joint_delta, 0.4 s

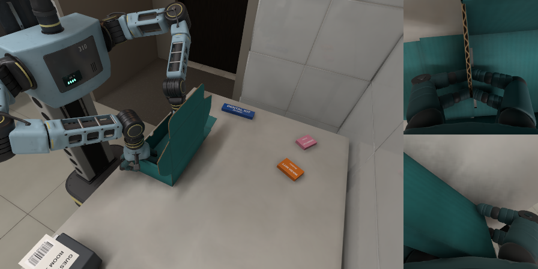R joints 98 32 -112 101 -85 72 23, 452 -105 1, -2 1 -100, -72 -69 1, 18, tips 18 -18 107, 19 16 107, -19 13 106, -19 -12 106. L joints 108 31 -125 104 -96 56 -18, 509 122 2, 26 -1 -96, -2 -100 0, 0, tips 19 6 107, 19 -6 105, -19 -5 107, -19 5 108. Torso joints 582. Base. Camera 865 -424 684, -33 61 -72, 86 51 4

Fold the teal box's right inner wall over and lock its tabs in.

R523551519562462453542515t500491504i500511503m500512503r500487503 L495498497497498497499501t500492494i500513491m500512490r500488490 B500500500
